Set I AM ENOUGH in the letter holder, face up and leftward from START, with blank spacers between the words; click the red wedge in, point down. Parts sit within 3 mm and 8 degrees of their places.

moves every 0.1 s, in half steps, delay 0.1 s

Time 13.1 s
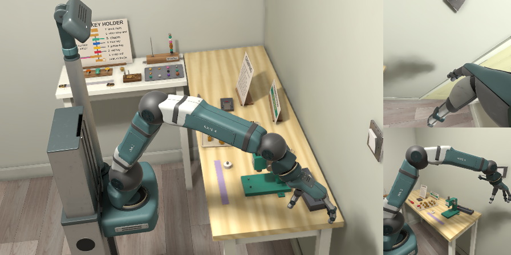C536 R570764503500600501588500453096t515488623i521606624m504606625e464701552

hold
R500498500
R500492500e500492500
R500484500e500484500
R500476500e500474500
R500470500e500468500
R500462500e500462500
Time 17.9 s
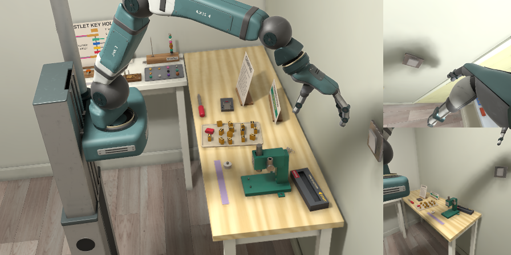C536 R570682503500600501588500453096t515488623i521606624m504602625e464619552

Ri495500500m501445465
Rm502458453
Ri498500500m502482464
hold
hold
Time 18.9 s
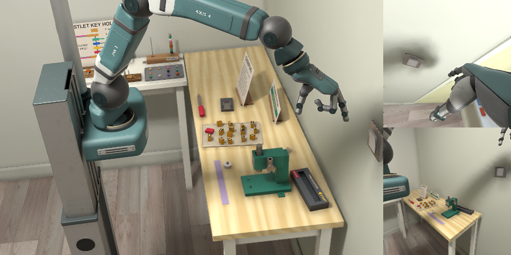C536 R570682503500600501588500453061t513503626i522612621m505545582e464619552

Rt500524500i501509495m500504508
Rt502522499i501506497m500505508
Rt503520498m500505508
Rm500506507
Rm499507507
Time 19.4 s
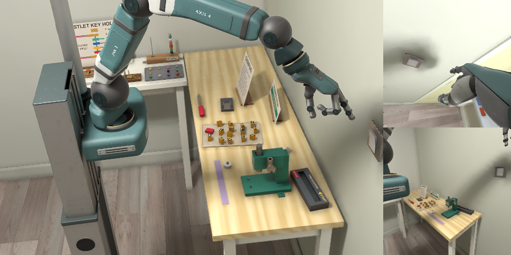C536 R570682503500600501588500453036t515536625i523622616m505551594e464619552

Rt501503499m499507507
Rm500508507
Rt500502499m500508506
R498502499t500502499m500509506
R495510497t500502499m500509506
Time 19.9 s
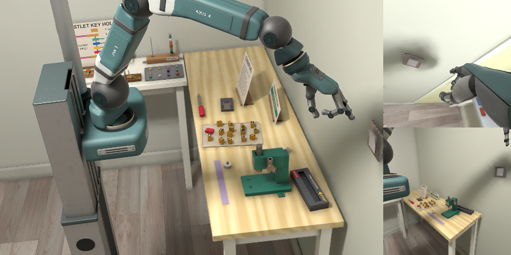C536 R570682503500600501588500453038t515540624i523622616m505564605e464619552

R488522493501502503500m500510505
R477542487503504506500t500501500m500510505
R465562480504506509500t500499501m500511504
R449584476506508510500m500511503
R435600477506510513500t500498501m500512503
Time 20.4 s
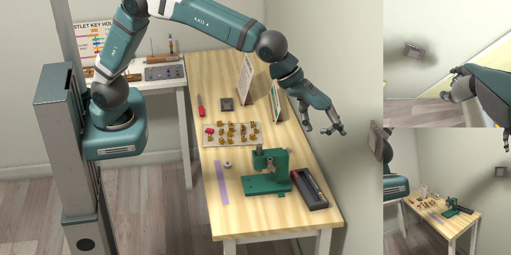C536 R562695499495600504586507450045t515541624i523622616m504580612e463619551

R422610479508512514500m500512502
R414612481510512515500m500512501
R407608486510510515500m500512501
R400606494510510515500m500513500
R397602504510510515500m500513499
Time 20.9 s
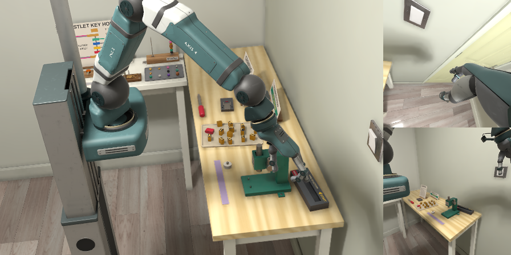C536 R539724496483598513579522442056t515540624i523622616m504600615e462619547

R396596510510512515500m500510499
R397588515511510513500m500507500
R400580519509510512500m500505501
R413564520507508511500m500504501
R430546518507506508500t500501500m500504501
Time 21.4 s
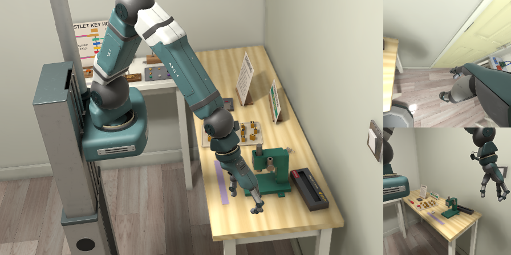C536 R513745501474594524570535438063t515539624i523622616m504612615e460620543

R453530515505504507500m500504501
R472518509504504505500m500504501
R486508504m500504501
R496502500m500505500
Rm500505500
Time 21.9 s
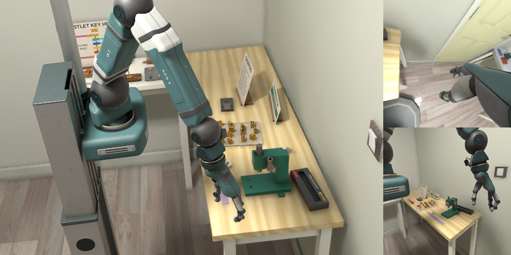C536 R506750504471592527567539437065t515540624i523622616m504619616e460620542

Rm500505500
Rm500504500 B500500501
Rm500504500 B500500507
Rm500505499 B500500519
Rt500499500m500505499 B500500533
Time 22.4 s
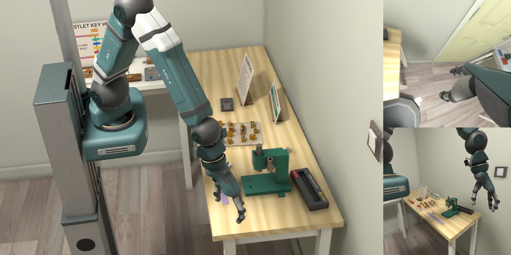C536 R507750506471592526568539439069t515540624i523622616m504627616e460620543

R501500503m500505499 B500500546
Rm500504499 B500500557
Rm500504499 B500500566
Rm500504499 B500500573
R500500500500498500500m500504499 B500500577
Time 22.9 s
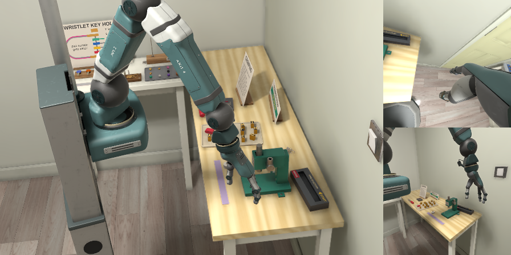C536 R519750527466592520580539455074t515539624i523622616m504634614e465620553

Rm500504499 B500500578
Rm500504499 B500500576
Rm500504498 B500500573
Rm500504498 B500500567
Rm500505497 B500500559
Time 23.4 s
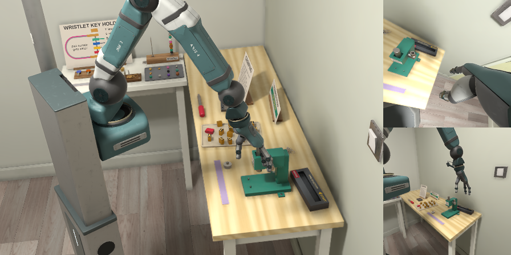C536 R526750556462592509589539478077t515539624i523622616m504641612e467620567

B500500548
Rm500504498 B500500535
Rm500504498 B500500522
Rm500503498 B502500509
R501500498500502500500 B511500501
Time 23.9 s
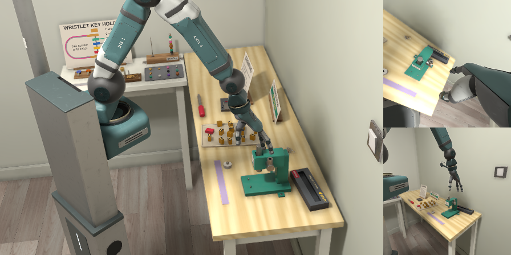C536 R527750570461592505591539489081t515539624i523622616m504648608e467620573

Rt500501500 B525500498
Rt500502499 B536500499
Rt500501499 B536500499
B523500500
hold
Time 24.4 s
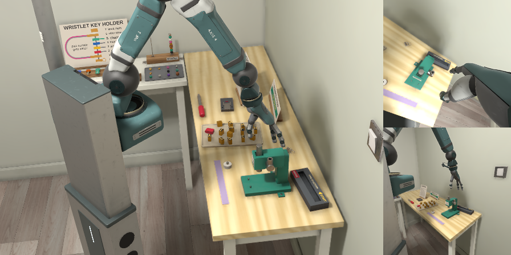C536 R539750580461592505591540488080t515540624i523622616m504648608e478620583

Rt500501500 B500500500
B500500500
R502500504t500501499 B503500500
B504500500
B505500500
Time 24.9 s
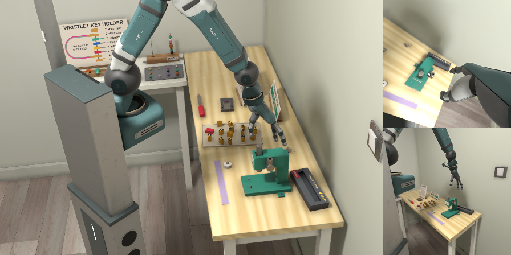C536 R538750580461592505591539488078t515542623i523622616m504648608e478620583

Rt501502499 B506500500
B507500500
B507500500
B508500500
Rt500499501 B508500500
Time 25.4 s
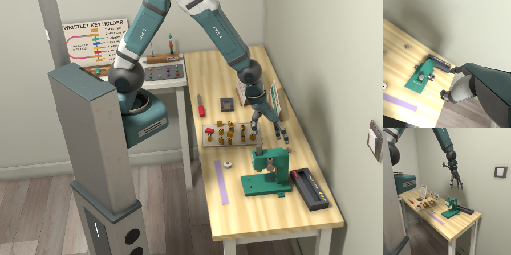C536 R541750582461592505591539488076t516544622i523622616m504648608e481620586

B509500500
B510500500
Rt500499501 B510500500
B510500500
B511500500
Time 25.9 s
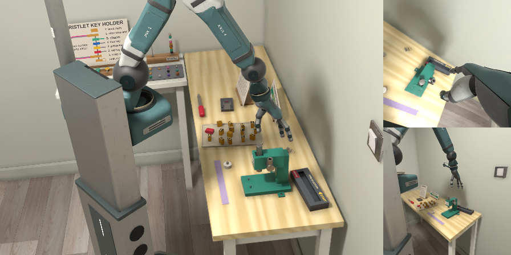C536 R545750585461592505591539488078t516542623i523622616m504648608e485620589

B512500500
B511500500
B511500500
B511500499
B511500499
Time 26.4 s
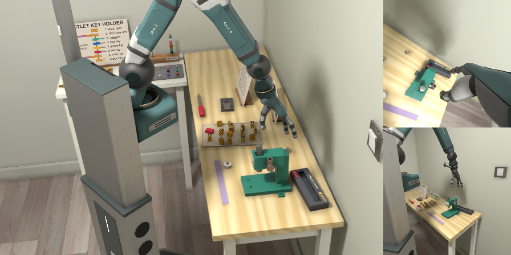C536 R549750589461592505591539488078t516542624i523622616m504648608e489620593

B511500500
B511500500
B510500500
B509500500
B509500500
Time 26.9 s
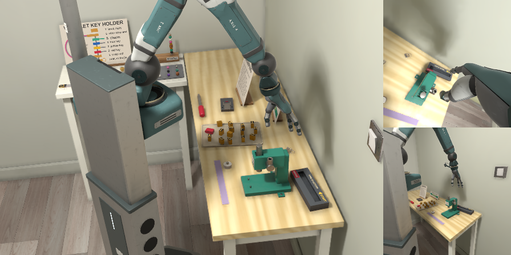C536 R553750593461592505591539488078t516542624i523622616m504648608e493620597

B509500500
B508500500
B507500500
B506500500
B505500500
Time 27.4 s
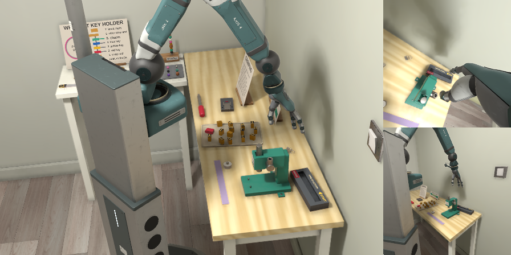C536 R556750595461592505591539488078t516542624i523622616m504648608e496620599

B504500500
B504500500
hold
B502500500
hold
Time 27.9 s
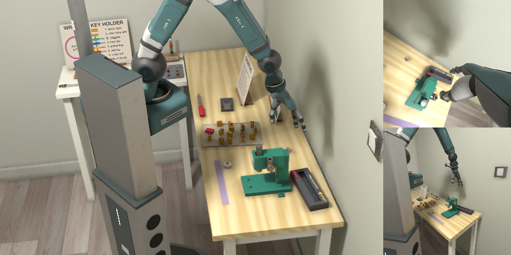C536 R557750596461592505591539488078t516542624i523622616m504648608e497620600

hold
hold
hold
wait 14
R510512510503506502500
R522530522506516506500
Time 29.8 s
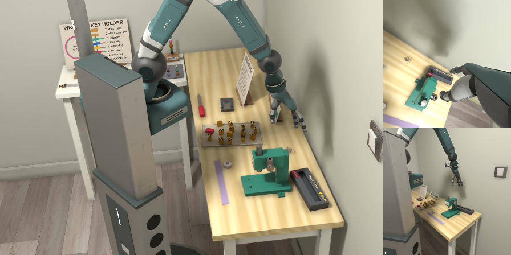C536 R558751597461592506591540487078t516542624i523622616m504648608e499621601

R538556542509530512500
R549580560512544516500
R552600571511554520500
R545612574509558521500
R533630572504558521500
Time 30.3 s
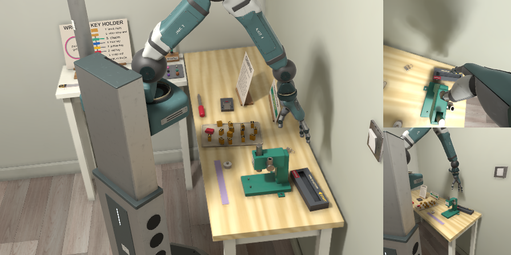C536 R568769611454584529575554462078t516542624i523622616m504648608e521639606

R524640564501554519500
R511620545499542513500
R504586530498528508500
R499542513
R500514504500504500500
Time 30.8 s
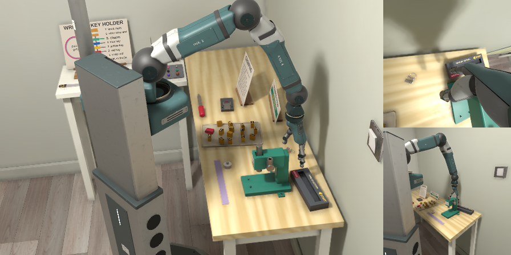C536 R572798624457578546548563439078t516542624i523622616m504648608e535662612

hold
hold
hold
R503510499
R504522500
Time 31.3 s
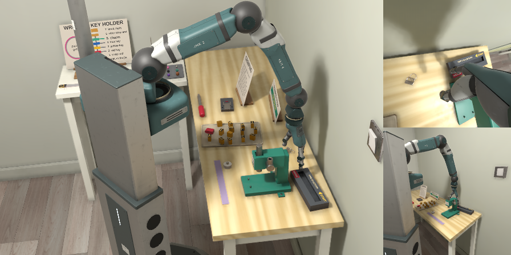C536 R573799624457578546548563438078t516542624i523622616m504648608e535663612

R504526500
R503524499
R500520500
R500516500
R502510501
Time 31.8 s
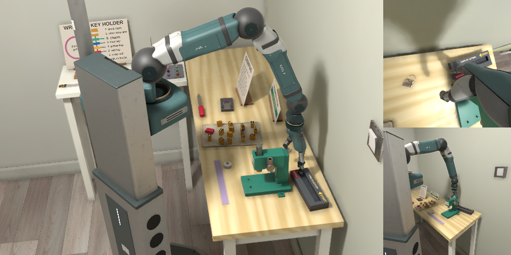C536 R573805625457578546548563438078t516542624i523622616m504648608e537668612

R499506502
R498502503
R499502506m501500500
R502502513500498500500
R503502515501496498500m502499501
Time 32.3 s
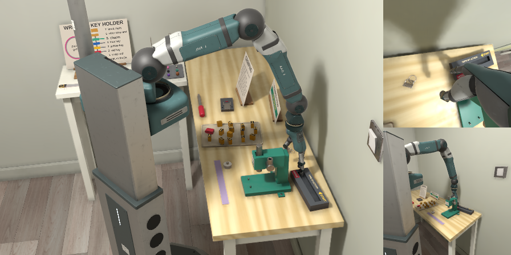C536 R573805626458578546548562438079t516542624i523622616m503649606e537668613

R504502521501494498500m504498502
R506500526501492498500t500499500m507495505
R508500534501492498500m511491508
R506502538499490497500t499499500m511489510
R501502539499490497500m510488510
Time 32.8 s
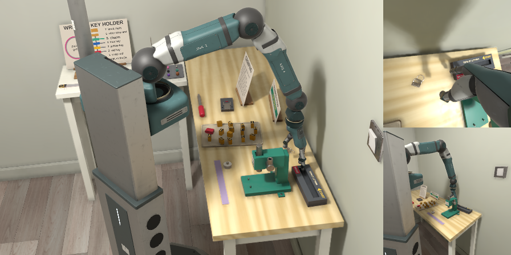C536 R575806633457579544552562441079t516541624i523622616m506648607e537669618

R496502539501488498500t499499500m506489509
R487502539501488498500t500499500m501492506
R479502537501490498500i499502499m497495503
R471502534500490500500t501500500i499505496m493498501
R464502530500490500500t500501499i499505496m490502498
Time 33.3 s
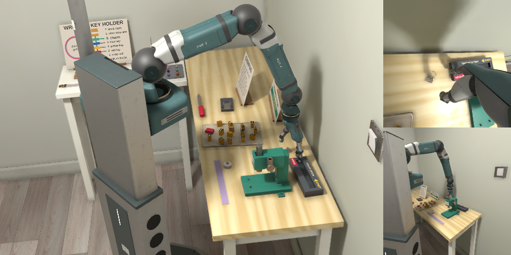C536 R571806642455579540558561446079t515540624i523623616m505645609e535668624

R462502527500490500500t500502499i500503498m490504497
R459502523500492500500t500503499i501501499m495503498
R459500520500492500500t500502500i501500500m503500501
R456500521500492500500t500501500m511494507
R455500523500492500500
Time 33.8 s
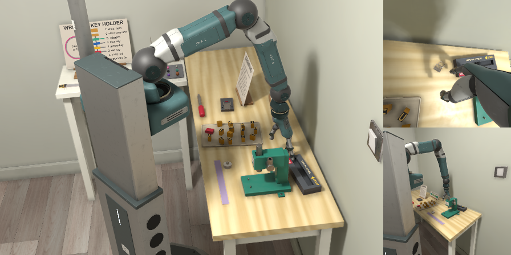C536 R561806647452580537563560451082t516543623i523622617m499657597e533665629

R457500524500492500500i500501499
R460500526500490500500t500499500
R462500527500490500500
R464500530500490500500t500498500i500504498
R466500531499490502500
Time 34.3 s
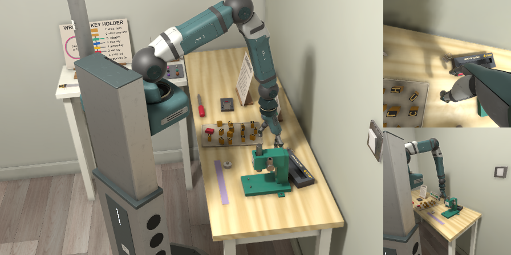C536 R551806653450580533567560456081t516542623i523620618m504656599e530663635

R468500532499488502500i500503498
R470500533500488500500t500501500
R471500534500488500500
R472500533500488500500
R475500532500488500500
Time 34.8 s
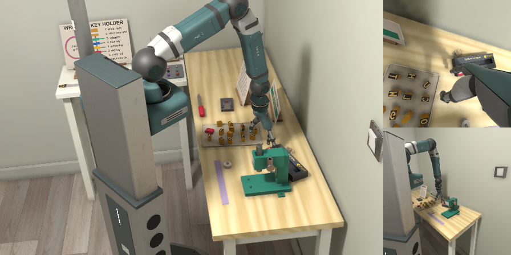C536 R544806661447580529570560462083t516542623i523623616m503656599e527662642

R478500527500490500500t500499500
R481500521500492500500
R485500519500492500500m505493508
R489500515
R494500510500496500500
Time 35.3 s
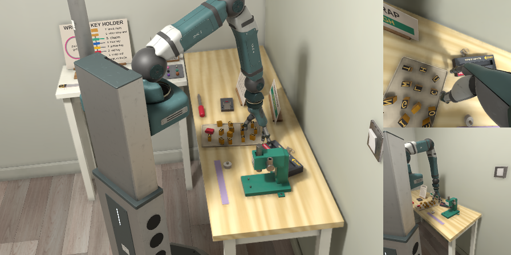C536 R540806665445580526572560466083t516541623i523623616m503655600e524662646

hold
R498500503m506494506
Rm507494506
R499500502500498500500m507494506
Rt500501500m507494505
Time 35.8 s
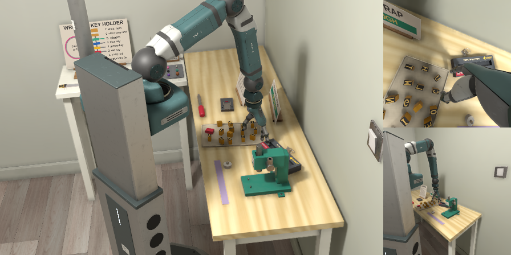C536 R539806666445580525572560467081t516541623i523623616m508652604e524662646

Rm507494505
Rm507494505
Rm507494505
Rm507494505
Rm507494505
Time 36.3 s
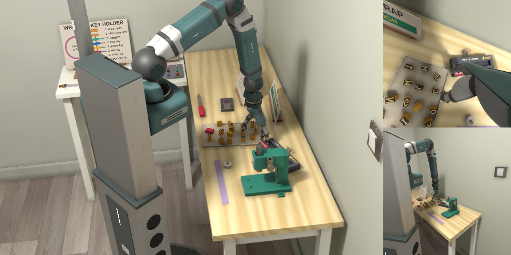C536 R539806666445580525572560467079t515542623i523623616m513649606e524662646

Rm507493505
Rt500501500
Rm506494504
Rt501501499i499500500
Ri498499501
Ri497499501
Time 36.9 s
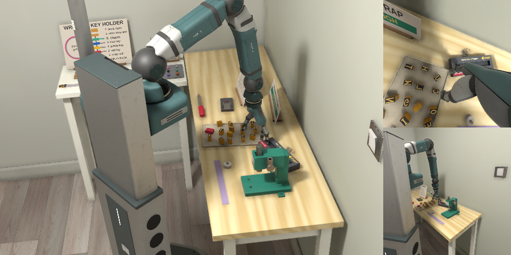C536 R539806666445580525572560467076t516543622i524621617m515648607e524662646

Rt500500501i497500500
Rt500499501i497503498
R506500501t499498501i497507495
R512496500t499497501i498505496
R512488500
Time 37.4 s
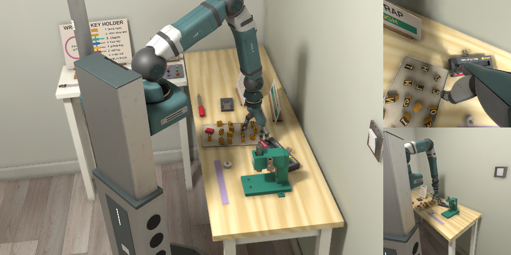C536 R540806666445580525572560467076t516542623i522618618m515646608e524662646

R507478499t500498501i499506496m506495503
R500464500501496498500t500499501m505496503
R491450500501492498500i502505497
R479436497502480497500i502503498
R465428494503464495500i502502499
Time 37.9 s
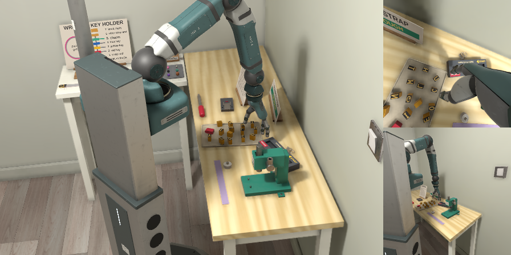C536 R539795665445580522576559472078t515540624i522623616m520642611e520652644

R450428488503444490500i501500500
R440436484502430488500
R441446483502426488500
R445456483501426487500
R454462483499428486500
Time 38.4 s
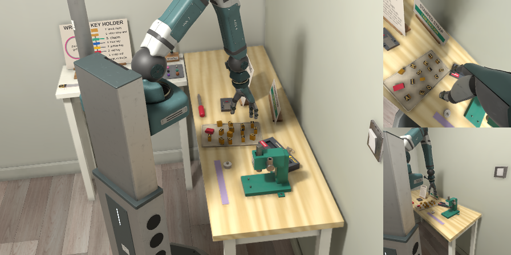C536 R525779660450586492583550523078t515539624i523623616m520642611e507635640

R464466486499434486500
R475476491499452490500
R485484494498470495500
R494492499499486497500
hold
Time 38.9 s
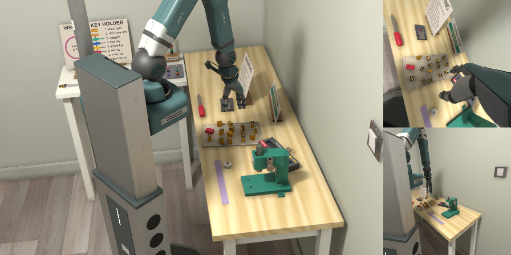C536 R520774657465590474573544553078t515540624i523623616m520642611e500629638

hold
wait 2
Rm489505497
Rm489506496
Rm489505496
Rm492502498
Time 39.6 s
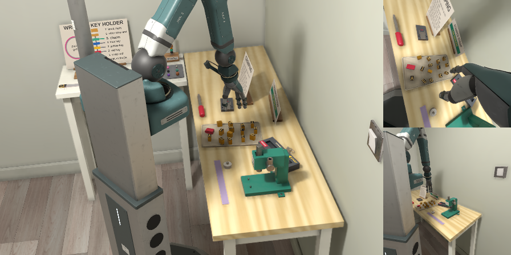C536 R520774657465590474573544553080t515540624i523623616m511647608e500629638

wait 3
Rt500501499
Rt499500500
hold
Rt500499500
Rt500498500
R501504503
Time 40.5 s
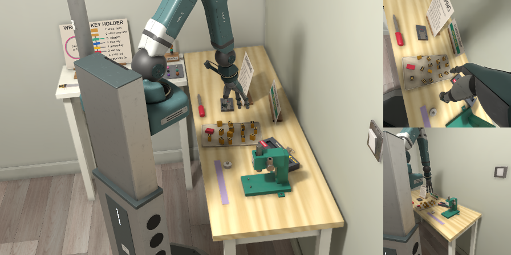C536 R520774657465590474573544553081t515539624i523623616m504648607e500629638

R505516512498496503500t500499500
R510532524494492506500
R519558543492486509500t500501500
R526578560490482510500
R527590570489480512500
